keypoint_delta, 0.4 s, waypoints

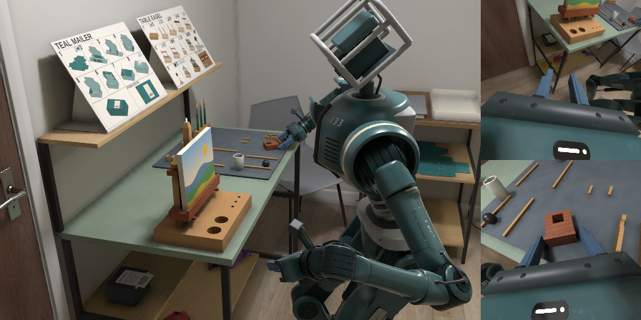R 143 812 2065, -85 49 -20, -23 0 97, 68. L 70 668 967, -48 48 73, 83 1 55, 32. Base. Camera 835, -1 39 92, 100 3 0

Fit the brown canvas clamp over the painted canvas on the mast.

R501500500490500538508500462 L500500500 B500500500
